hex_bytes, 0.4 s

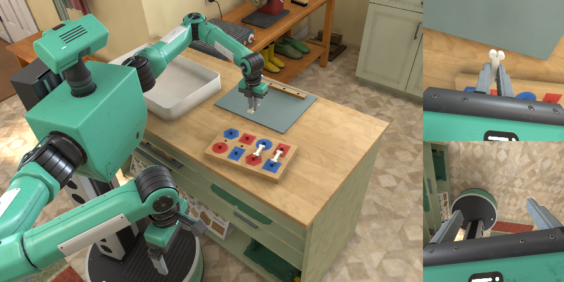R -162 749 456, 0 100 0, -39 0 -92, 110. L 79 960 1225, 0 100 1, 82 0 -57, 12. Base. Camera 1882, -7 68 73, 99 10 0

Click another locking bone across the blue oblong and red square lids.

8008008008008008000003749117FB8037F87C3FFF800800800
